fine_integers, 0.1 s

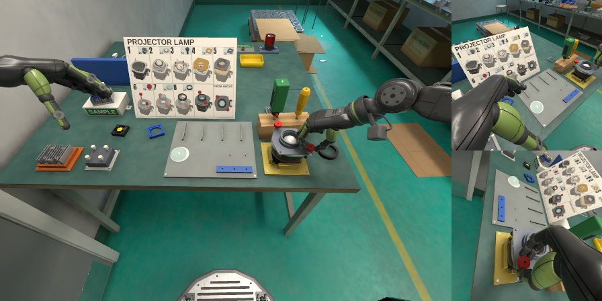R 461 -255 122, -2 0 -100, 51 86 -1, 18, tips 13 31 124, 24 63 125, 6 64 125, -10 43 56, -22 42 51. L 440 292 288, -21 -54 -82, -93 36 1, 96, tips 15 12 123, 21 -106 124, 4 -106 125, -13 -107 122, -28 -104 102. Base. Head -1 51. Camera 98 -1 554, 63 -1 -78, -2 -100 0
46073,-25468,12217,-8223,-30169,93,1759,1340,3074,12363,2369,6298,12477,644,6366,12518,-1025,4289,5620,-2188,4185,5051,43985,29178,28775,14684,-21378,4567,9600,1503,1199,12309,2111,-10566,12423,398,-10620,12530,-1255,-10690,12154,-2815,-10437,10222,0,0,0,-152,8870

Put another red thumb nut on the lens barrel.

46086,-25531,12028,-12504,-28760,170,271,1734,4043,12171,2281,5965,12392,627,5873,12358,-1059,4236,5591,-2150,4184,5043,44009,29220,28754,14678,-21371,4572,9600,1501,1195,12310,2112,-10563,12425,398,-10616,12531,-1257,-10692,12153,-2816,-10435,10223,14,3,-5,-159,8868
